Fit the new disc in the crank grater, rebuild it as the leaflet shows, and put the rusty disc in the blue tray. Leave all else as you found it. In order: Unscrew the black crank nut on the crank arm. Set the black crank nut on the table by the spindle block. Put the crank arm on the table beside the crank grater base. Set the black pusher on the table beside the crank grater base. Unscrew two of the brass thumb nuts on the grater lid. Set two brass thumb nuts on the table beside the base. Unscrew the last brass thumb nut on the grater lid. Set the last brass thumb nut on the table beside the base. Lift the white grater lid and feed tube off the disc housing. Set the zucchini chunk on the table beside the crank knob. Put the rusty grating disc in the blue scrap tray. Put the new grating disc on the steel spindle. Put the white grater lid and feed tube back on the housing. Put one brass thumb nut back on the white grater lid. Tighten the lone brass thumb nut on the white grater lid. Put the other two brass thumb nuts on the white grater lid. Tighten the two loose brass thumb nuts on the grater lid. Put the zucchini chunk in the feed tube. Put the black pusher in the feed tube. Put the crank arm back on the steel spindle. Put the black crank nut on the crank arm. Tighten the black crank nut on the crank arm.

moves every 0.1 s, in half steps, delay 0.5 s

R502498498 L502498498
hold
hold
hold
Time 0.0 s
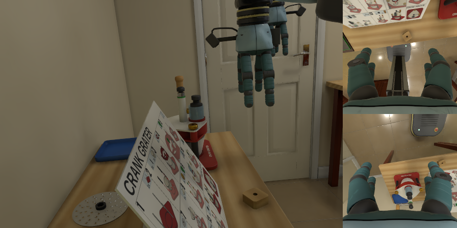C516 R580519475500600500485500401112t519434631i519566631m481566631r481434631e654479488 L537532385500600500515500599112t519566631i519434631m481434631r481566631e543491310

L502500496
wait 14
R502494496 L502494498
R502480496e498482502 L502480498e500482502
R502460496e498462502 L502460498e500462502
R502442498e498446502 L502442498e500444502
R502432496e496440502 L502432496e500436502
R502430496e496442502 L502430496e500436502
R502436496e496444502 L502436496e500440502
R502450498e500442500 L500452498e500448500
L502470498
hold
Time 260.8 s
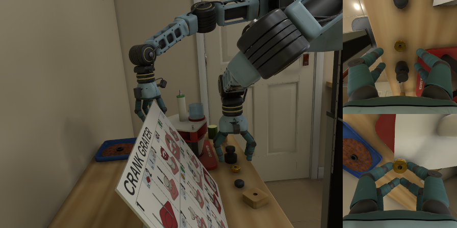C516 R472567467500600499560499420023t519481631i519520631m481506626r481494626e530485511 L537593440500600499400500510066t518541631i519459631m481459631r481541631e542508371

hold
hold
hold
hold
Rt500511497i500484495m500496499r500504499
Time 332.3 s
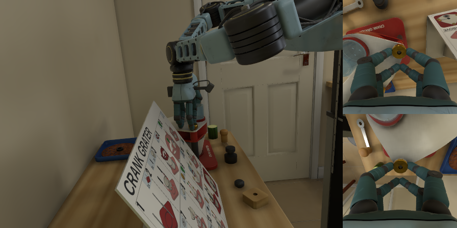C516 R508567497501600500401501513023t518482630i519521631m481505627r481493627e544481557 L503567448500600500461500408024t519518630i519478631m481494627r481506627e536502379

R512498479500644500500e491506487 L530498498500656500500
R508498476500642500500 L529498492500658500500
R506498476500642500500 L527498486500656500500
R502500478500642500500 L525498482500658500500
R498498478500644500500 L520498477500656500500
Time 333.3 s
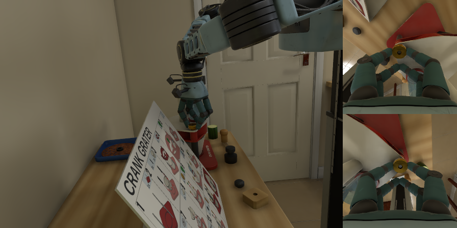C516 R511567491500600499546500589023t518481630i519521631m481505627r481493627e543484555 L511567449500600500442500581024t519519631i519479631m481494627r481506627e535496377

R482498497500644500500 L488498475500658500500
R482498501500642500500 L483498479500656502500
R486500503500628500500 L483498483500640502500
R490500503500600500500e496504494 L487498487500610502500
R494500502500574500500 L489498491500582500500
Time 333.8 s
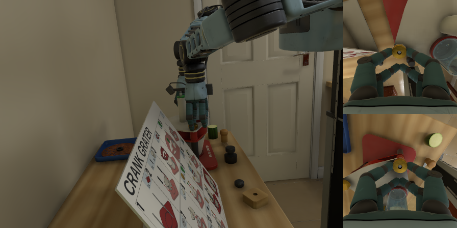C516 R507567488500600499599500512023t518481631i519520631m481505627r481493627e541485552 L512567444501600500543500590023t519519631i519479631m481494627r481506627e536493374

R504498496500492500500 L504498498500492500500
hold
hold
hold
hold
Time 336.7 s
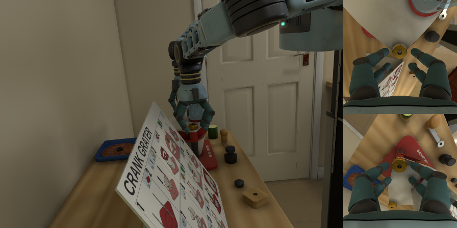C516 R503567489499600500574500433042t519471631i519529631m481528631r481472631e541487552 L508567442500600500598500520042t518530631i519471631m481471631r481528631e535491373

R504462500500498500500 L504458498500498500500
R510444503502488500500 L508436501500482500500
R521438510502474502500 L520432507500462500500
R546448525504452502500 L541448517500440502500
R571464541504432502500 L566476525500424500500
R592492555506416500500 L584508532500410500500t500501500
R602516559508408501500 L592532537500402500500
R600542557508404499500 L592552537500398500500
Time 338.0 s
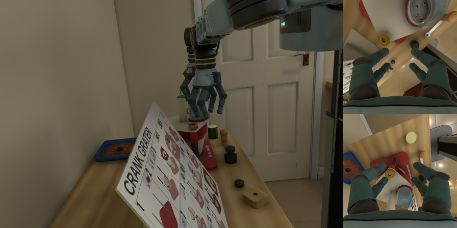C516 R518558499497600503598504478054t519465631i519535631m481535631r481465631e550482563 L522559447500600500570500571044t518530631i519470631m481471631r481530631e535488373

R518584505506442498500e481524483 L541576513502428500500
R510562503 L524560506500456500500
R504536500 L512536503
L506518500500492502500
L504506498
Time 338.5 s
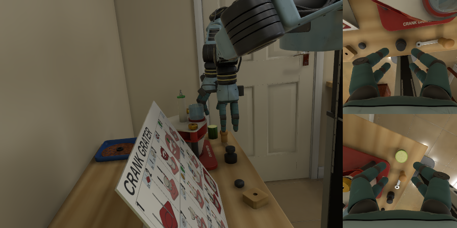C516 R532577506495600506589501546054t519465631i519535631m481535631r481465631e556488568 L539575454500600499500501600044t518530631i519470631m481471631r481530631e536502380

hold
hold
hold
R500512498
R500528498
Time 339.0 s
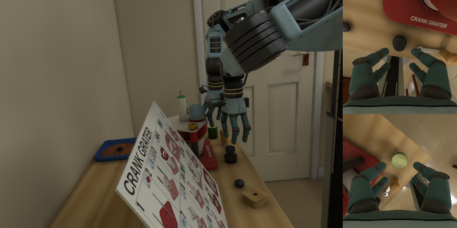C516 R533585507495600507581500559054t519465631i519535631m481535631r481465631e554491566 L541583455500600499480501598044t518530631i519470631m481471631r481530631e538508382

R500538498
R502540498
R502534498
R502526498
hold
hold
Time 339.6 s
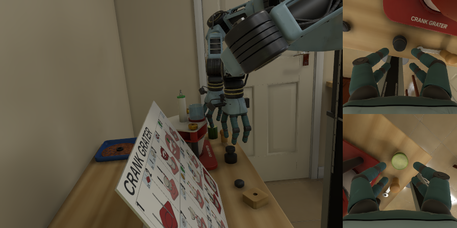C516 R533588507495600507581500559054t519465631i519535631m481535631r481465631e553492565 L541583455500600499480500598044t518530631i519470631m481471631r481530631e538507382

R502502498
hold
hold
hold
Rt500512500i500488500m500488500r500512500
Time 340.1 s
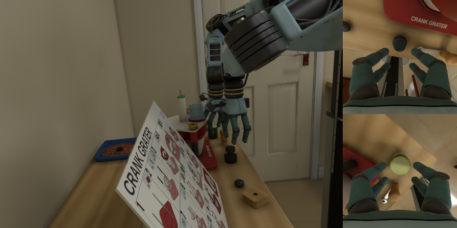C516 R533594507495600507581500558054t519465631i519535631m481535631r481465631e552495563 L541583455500600499480500598044t518530631i519470631m481471631r481530631e538507382

hold
Rt500502500i500498500m500498500r500502500
Rt500503499i500494499m500494499r500506499
Rt500505499i500491498m500493499r500507499
Rt500507499i500490498m500491499r500509499
Ri500491498m500494499
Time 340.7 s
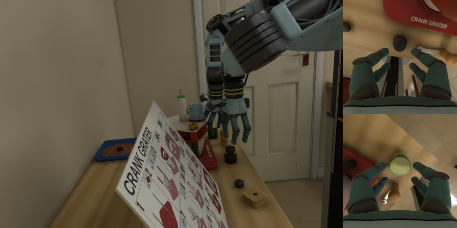C516 R533594507495600507581500558043t519471631i519530631m481530631r481470631e552495563 L541583455500600499480501598044t518530631i519470631m481471631r481530631e538507382

Rt500506499i500490498m500496499r500504499
hold
hold
R502480500500498500500 L495494480
R502460498500494500500 L489488457
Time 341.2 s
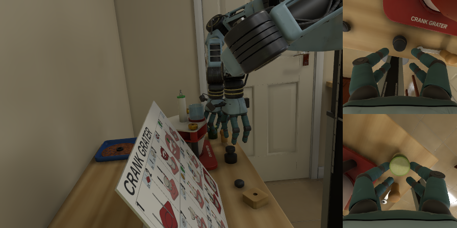C516 R533594507495600507581500558035t519475631i519526631m481520630r481480630e552495563 L541583455500600499480501598044t518530631i519470631m481471631r481530631e538507382

R500428496500482500500 L479478424
R499402492500468500500 L473470396
R495380484500458500500e513440519 L468464377e532448386
R494368474500452498500e507436513 L465462369500500498500e544444381
R489366463500450498500e496436502 L467464373e550444393
R483368453500448498500 L470468386500500498500e555454406
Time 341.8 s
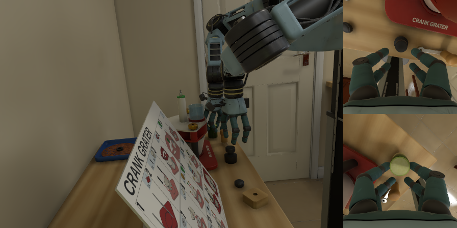C516 R533591507495600507580500560035t519475631i519526631m481517629r481483629e553493565 L540582451499600499480500598044t518530631i519470631m481471631r481530631e538506377

R478374440500448498500 L476474410
R473382430500446500500 L485480435
R468392416500446500500 L491488463
R462402407500448500500
R459418395500448500500
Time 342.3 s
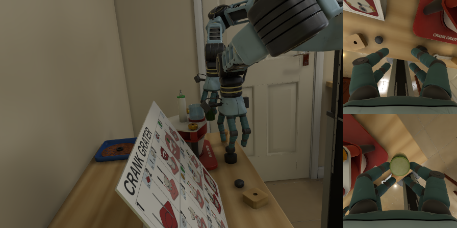C516 R531567503493600504560501580035t519475631i519525631m481517629r481483629e554481567 L534576428500600500480500598044t518530631i519470631m481471631r481530631e547496355

R458436389500450500500
R459466395500454502500e444480410
R466492411500462502500
R478518440498472502500
R490530469498484502500
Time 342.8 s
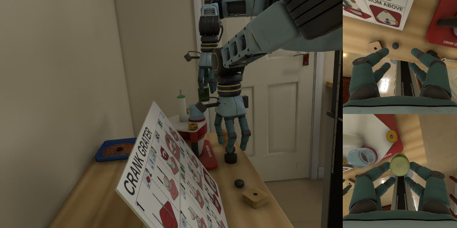C516 R525545488492600502528500596035t519475631i519525631m481517629r481483629e545472557 L531573418500600500480500598044t518530631i519470631m481471631r481530631e552493348

R497528490
hold
L502498500
hold
hold
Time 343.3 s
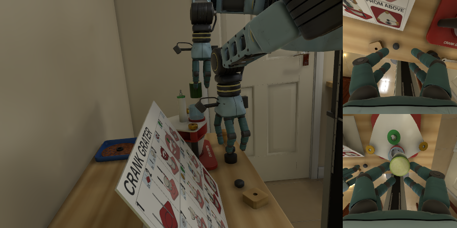C516 R517541470492600501501499600035t519475631i519525631m481517629r481483629e536470543 L531573417500600500480500598044t518530631i519470631m481471631r481530631e552493349

hold
hold
hold
hold
R504500502 L502500502
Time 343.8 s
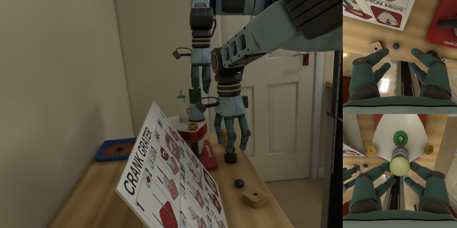C516 R517544469491600500499500600035t519475631i519525631m481517629r481483629e536471542 L531573417500600500480500598044t518530631i519470631m481471631r481530631e552493348

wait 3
R502506502
R502514504
R502520504
R502522502
R502524500
R502526500
R502528500
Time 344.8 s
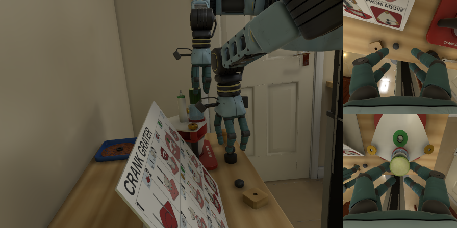C516 R517545469491600500499500600035t519475631i519525631m481517629r481483629e536472543 L531573418500600500480500598044t518530631i519470631m481471631r481530631e552493349

R502528500
R502528502
R502526502
R502518502
hold
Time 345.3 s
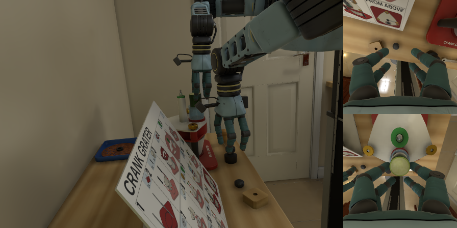C516 R517550469491600500499500600035t519475631i519525631m481517629r481483629e536474542 L531573418500600500480500598044t518530631i519470631m481471631r481530631e552493349

hold
hold
hold
Rt500503499i500495499
Rt500499500i500499500
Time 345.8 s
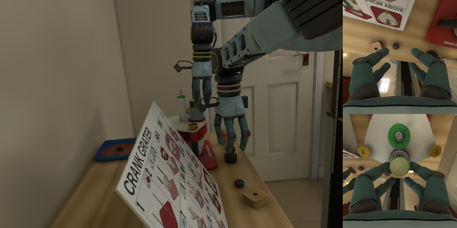C516 R517555470491600500499500600035t519475631i519525631m481517629r481483629e535477541 L531573418500600500480500598044t518530631i519470631m481471631r481530631e552493348

Rt500498500i500502500m500502500r500498500
Rt500496500i500504500m500505500r500495500
Rt500492500i500508500m500512501r500488501
Rt500494500m500512501r500488501
Rt500497500i500504500m500510501r500490501
Ri500501500m500506501r500494501
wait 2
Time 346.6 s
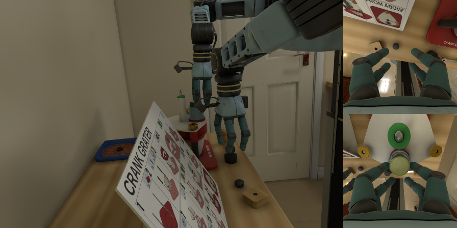C516 R517555470491600500499500600041t519471631i519529631m481520629r481480629e535477542 L531573418500600500480500598044t518530631i519470631m481471631r481530631e552493349

R504482500m500501500 L507498519
R506464500m500501500r500499500 L513498539
R506450506 L523500572500498500500
R507450521500500498500 L529502596
R504466550 L534504615500496502500
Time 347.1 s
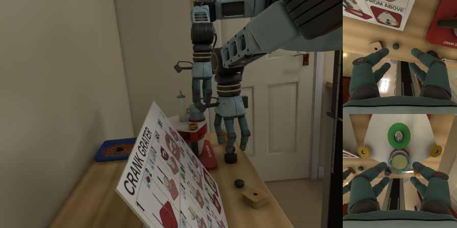C516 R517555470491600500499500600051t519466631i519533631m481532631r481468631e535477542 L531573418500600500480500598044t518530631i519470631m481471631r481530631e552493349

R500484580500500496500 L537508625
R498506608500500494500e552500584 L539514625500496502500
R497520624e564506591 L538522621
R497530630500500494500 L531532600502496500500
R495536630502500494500 L525540576
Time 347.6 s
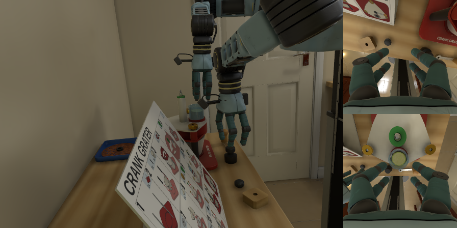C516 R518547472492600500499500600051t519466631i519533631m481532631r481467631e537473545 L534573431500600500479500598044t518530631i519470631m481471631r481530631e544496358

R495540628503500492500 L517542545
R495542626 L509540521
R496540616502500494500 L504528504
R497538604
R498530582502500496500
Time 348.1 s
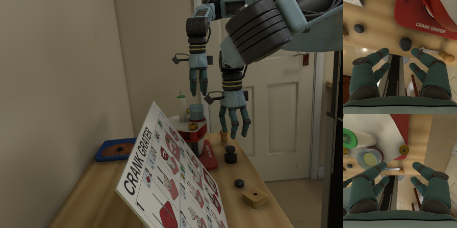C516 R516551495495600499499501600051t519466631i519533631m481533631r481467631e549475563 L541578453500600499477501597044t518530631i519470631m481471631r481530631e537504379

R498522558
R500512534
hold
hold
R502498498500500500500
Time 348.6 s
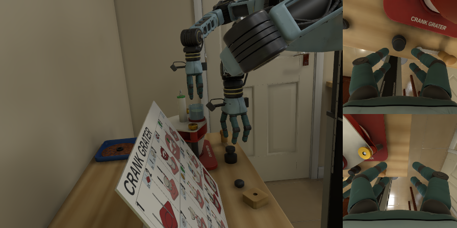C516 R515559518499600500499500600051t519466631i519533631m481533631r481467631e563479573 L541583455500600500477500597044t518530631i519470631m481471631r481530631e537507382

R502498498
hold
hold
hold
hold
R502498496
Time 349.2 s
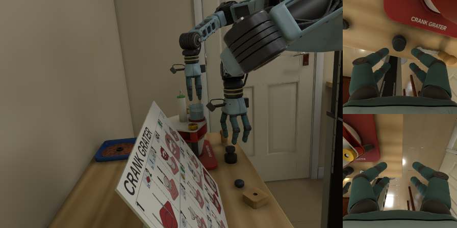C516 R515560522500600500499500600051t519466631i519533631m481533631r481467631e565480575 L541583455500600500477500597044t518530631i519470631m481471631r481530631e538507382

R502498494
L502500496
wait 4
L500514496
L498528494
L498540494
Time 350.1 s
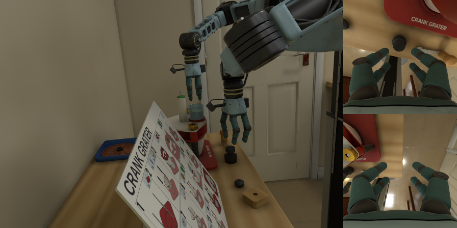C516 R515560522500600500499500600051t519466631i519533631m481533631r481467631e565480574 L541584455500600500477500597044t518530631i519470631m481471631r481530631e538507382

L500540496
L502534496
L502526498
L502516498
hold
hold
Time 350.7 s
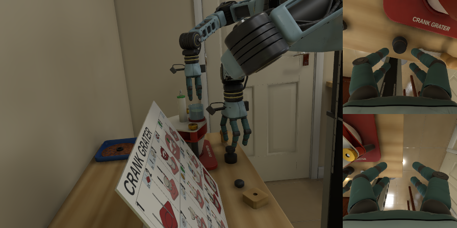C516 R515560522500600500499500600051t519466631i519533631m481533631r481467631e565480574 L541588455500600500477500597044t518530631i519470631m481471631r481530631e538509382

hold
hold
Lt500488500i500512500m500511500r500489500
hold
Lt500489500i500511500m500510500r500489500
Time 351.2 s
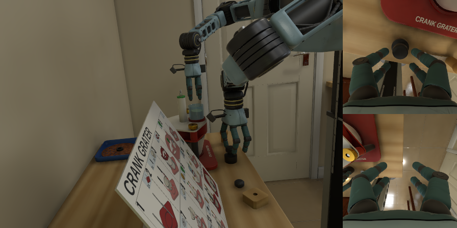C516 R515560522500600500499500600051t519466631i519533631m481533631r481467631e565480574 L541592455500600500477500597044t518530631i519470631m481471631r481530631e539511383

Lt500498499i500504498m500503499r500497499
Lt500496498i500510497m500506498r500494498
Lt500493497i500514495m500509497r500492497
Li500512496m500508497
Lt500490498i500514496m500507498r500493498
hold
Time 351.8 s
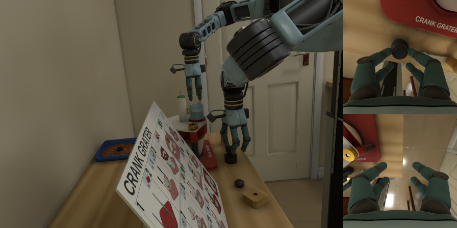C516 R515560522500600500499500600051t519466631i519533631m481533631r481467631e565480574 L541592455500600500477500597028t518521632i519477632m481481631r481519631e539511383

hold
Lt500491497i500515495
hold
hold
L502484498e494486502
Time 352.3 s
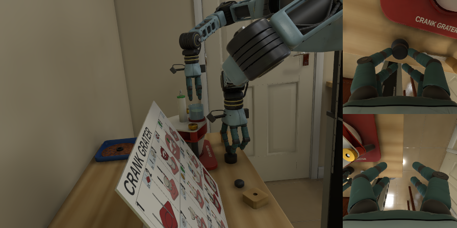C516 R515560522500600500499500600051t519466631i519533631m481533631r481467631e565480574 L541592455500600500477500597026t518521631i519478631m481490627r481511628e539511383

L502464498
L506434500500504500500
L512408503500506500500
L519386509500510500500
L525374514498512500500
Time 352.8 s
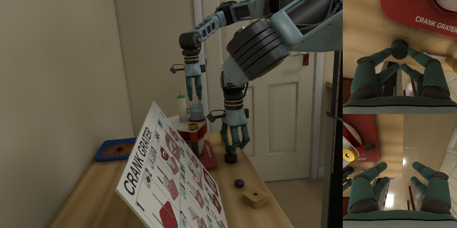C516 R515560522500600500499500600051t519466631i519533631m481533631r481467631e565480574 L541592455500600500477500597026t518521631i519478631m481492627r481509627e539511383

L523366522498514500500
L512364529498514500500
L490366535500514500500
L467372538500512500500
L439386540500512500500
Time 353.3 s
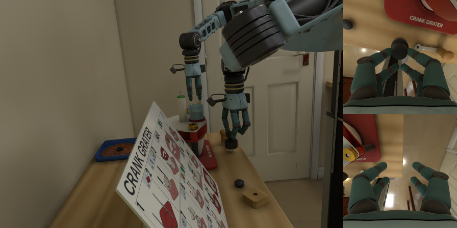C516 R515560522500600500499500600051t519466631i519533631m481533631r481467631e564480574 L543575456500600500481499598026t518521631i519478631m481492627r481509627e536503381

L417402540500512500500
L399426537500514498500
L391446532500514500500
L400472523500512500500
L419492514
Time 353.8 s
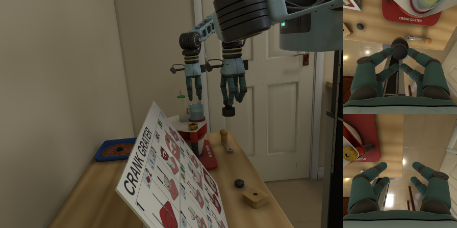C516 R515560522500600500499500600051t519466631i519533631m481533631r481467631e564480574 L540549463499600500489500599026t518521631i519478631m481492627r481509627e532491387

L447514508
L474524502502502502500
L492524499
hold
hold
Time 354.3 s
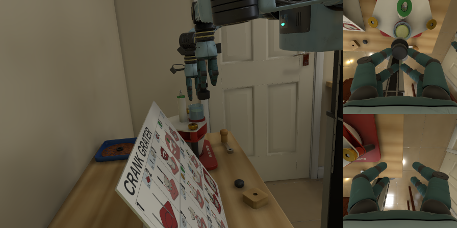C516 R515560522500600500499500600051t519466631i519533631m481533631r481467631e564480574 L520539469501600499498501600026t518521631i519478631m481492627r481509627e531486393

hold
hold
L502504498
L502510498
L502516498
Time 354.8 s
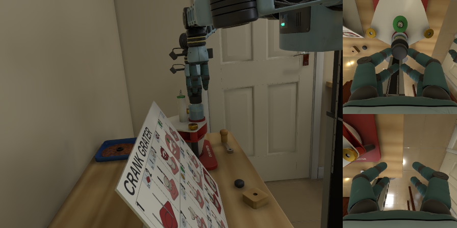C516 R515560522500600500499500600051t519466631i519533631m481533631r481467631e565480574 L517543470500600500499500600026t518521631i519478631m481492627r481509627e531487394

L502518498
L502520498
L502522498
L502522498
L502520498
L502514498
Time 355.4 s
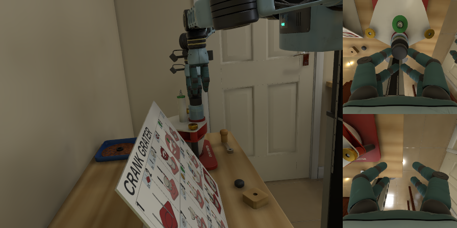C516 R515560522500600500499500600051t519466631i519533631m481533631r481467631e564480574 L517545470500600500499500600026t518521631i519478631m481492627r481509627e531488394

hold
hold
hold
Lt500494498i500512497
Lt500498499i500504499
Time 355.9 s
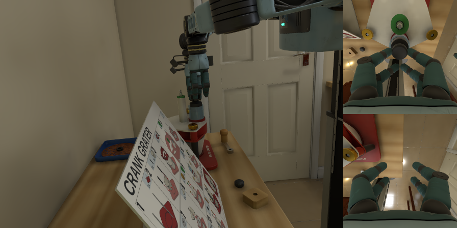C516 R515560522500600500499500600051t519466631i519533631m481533631r481467631e564480574 L517549470500600500499500600026t518521631i519478631m481492627r481509627e531490395

Lt500501500i500499500m500499500r500501500
Lt500503500i500497500m500497500r500503500
Lt500505500i500495500m500494501r500506501
Lt500509500i500491500m500485503r500515503
Lt500505500i500495500m500484503r500515503
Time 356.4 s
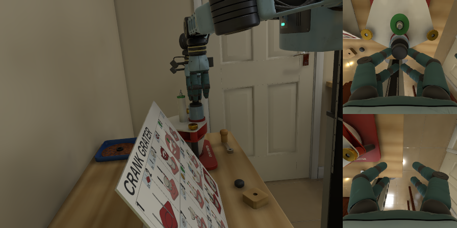C516 R515560522500600500499500600051t519466631i519533631m481533631r481467631e564480574 L517550470500600500499500600027t518521631i519478631m481492627r481509627e531490395

Li500498499m500487502r500513502
Lm500492501
Li500501500r500504501
hold
hold
